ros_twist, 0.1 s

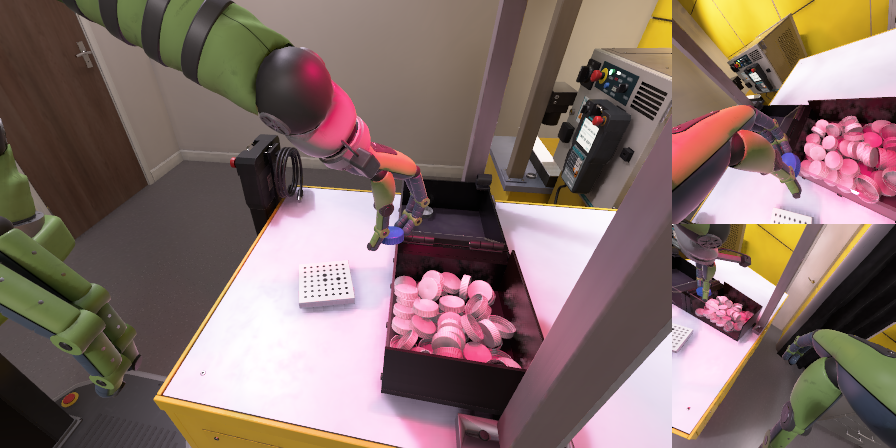R 567 -74 278, 0 0 -100, 100 0 0, 118, tips 15 -28 141, 23 110 144, 6 110 144. L 788 236 165, 5 4 -100, -71 -71 -6, 41, tips 15 -13 146, 23 -69 143, 6 -70 144. Camera 803 -155 468, -19 78 -59, 98 21 -4

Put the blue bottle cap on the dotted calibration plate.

right_twist: {linear: {x: 0.000, y: 0.000, z: 0.000}, angular: {x: 0.00, y: 0.00, z: 0.00}}
right_gripper: {position: 0.118}
right_thumb: {thumb_x: 0.000, thumb_y: 0.000, thumb_z: 0.000}
right_index: {index_x: 0.000, index_y: 0.000, index_z: 0.000}
right_middle: {middle_x: 0.000, middle_y: 0.000, middle_z: 0.000}
left_twist: {linear: {x: -0.178, y: 0.043, z: -0.143}, angular: {x: -0.05, y: 0.17, z: 0.00}}
left_gripper: {position: 0.038}
left_thumb: {thumb_x: 0.000, thumb_y: 0.000, thumb_z: 0.000}
left_index: {index_x: 0.000, index_y: 0.000, index_z: 0.000}
left_middle: {middle_x: 0.000, middle_y: 0.000, middle_z: 0.000}
